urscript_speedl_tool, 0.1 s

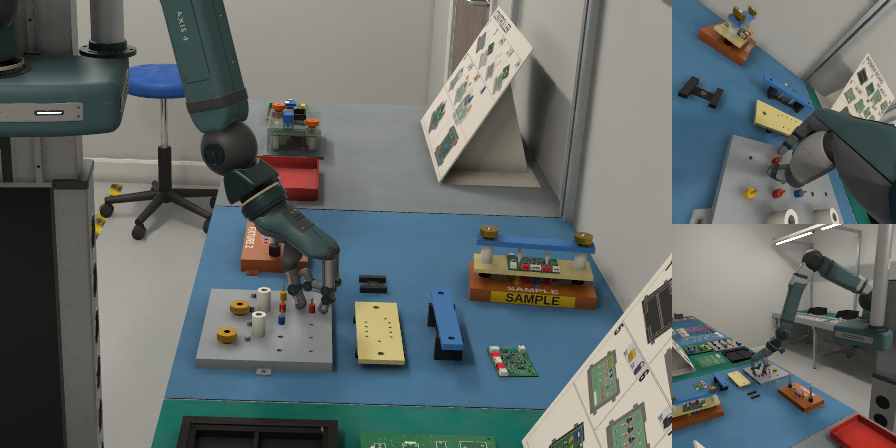R -6 649 1383, 5 100 -3, 88 -6 -47, 9, tips 15 30 124, 15 64 126, 6 44 74. Base. Camera 679, 1 36 93, 100 -4 0

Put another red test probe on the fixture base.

speedl(in_tool([0.000, 0.000, 0.000, 0.00, 0.00, 0.00]), a=5)
rq_move(252)
set_thumb([0.001, 0.025, 0.000])
set_index([0.006, -0.034, 0.000])
set_middle([0.000, 0.000, 0.000])
set_base([0.000, 0.000, 0.00])
